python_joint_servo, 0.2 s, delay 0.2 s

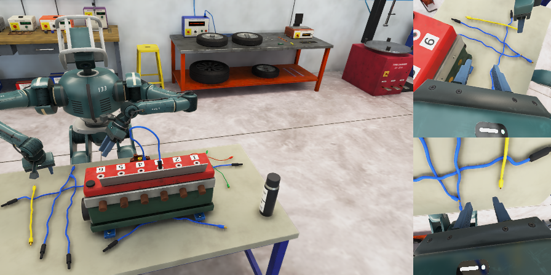R joints 111 44 -124 108 116 -84 43, 358 -220 101, -38 -7 -92, 18 -98 0, 46. L joints 92 50 -83 123 89 -56 -3, 423 47 224, 28 -60 -75, -96 -24 -16, 46. Torso joints 231. Base. Camera 1485 161 954, -80 26 -54, 28 96 5
right.servo_j([1.940, 0.763, -2.169, 1.887, 2.028, -1.460, 0.754])
right.gripper.move(0.046)
left.servo_j([1.612, 0.871, -1.444, 2.154, 1.561, -0.971, -0.060])
left.gripper.move(0.046)
torso.move(0.231)
base.move(0.000, 0.000, 0.000)

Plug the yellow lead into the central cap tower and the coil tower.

right.servo_j([1.789, 0.856, -2.180, 1.737, 2.035, -1.590, 0.645])
left.servo_j([1.583, 0.662, -1.474, 2.086, 1.523, -0.935, -0.155])
